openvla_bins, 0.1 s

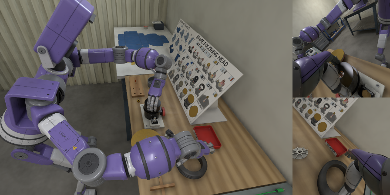R 198 256 710, -5 74 67, 87 -30 40, 96, tips 15 -35 108, 21 128 108, 4 129 110, -12 129 106. L 34 30 895, -3 77 64, 32 -60 73, 81, tips 16 1 124, 21 -96 126, 4 -96 125, -12 -92 122. Base. Camera 703, 3 -76 -65

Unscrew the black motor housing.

128 128 128 128 128 128 255 128 128 128 128 128 128 128 128 128 128 128 128 128 128 128 130 98 103 176 128 126 128 128 128 128 128 128 128 128 128 128 128 128 128
